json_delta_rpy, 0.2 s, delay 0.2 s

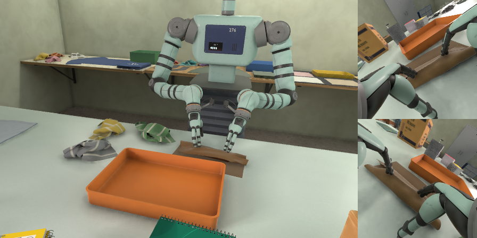R 414 -38 36, 0 27 -96, 100 0 0, 81, tips 13 -10 103, 18 89 104, 4 89 105. L 413 75 35, 0 -28 -96, -100 0 0, 81, tips 13 10 103, 18 -89 104, 4 -89 105. Base. Camera 1283 77 470, -90 -22 -37, -25 97 3

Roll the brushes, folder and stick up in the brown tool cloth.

{"right": {"position": {"x": 7.7, "y": -0.1, "z": -2.0}}, "left": {"position": {"x": 7.6, "y": 0.0, "z": -2.7}, "middle": {"middle_x": 0.0, "middle_y": -1.1, "middle_z": 0.1}}}
